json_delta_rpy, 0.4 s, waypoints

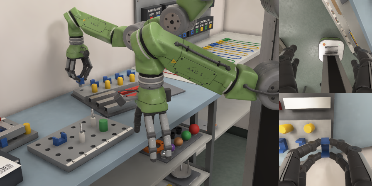R 479 -609 92, 0 0 -100, 92 39 0, 13, tips 19 -15 146, 18 14 146, -18 14 146, -18 -15 146. L 373 108 154, 0 0 -100, 0 -100 0, 126, tips 18 74 147, 18 -74 147, -18 -74 147, -18 74 147. Base. Camera 603 868 606, -24 -90 -38, -96 26 -2

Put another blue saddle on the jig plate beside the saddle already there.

{"right": {"position": {"x": 43.7, "y": 147.9, "z": 0.4}, "rotation": {"roll": 0.2, "pitch": 0.4, "yaw": 5.3}, "grip": 0.00, "thumb": {"thumb_x": -0.2, "thumb_y": 30.7, "thumb_z": -18.2}, "index": {"index_x": 0.0, "index_y": -43.5, "index_z": -30.4}, "middle": {"middle_x": 0.0, "middle_y": -42.5, "middle_z": -30.0}, "ring": {"ring_x": 0.0, "ring_y": 42.8, "ring_z": -29.0}}, "left": {"position": {"x": 0.4, "y": 0.6, "z": -0.2}, "rotation": {"roll": -0.1, "pitch": -0.1, "yaw": 0.0}}}
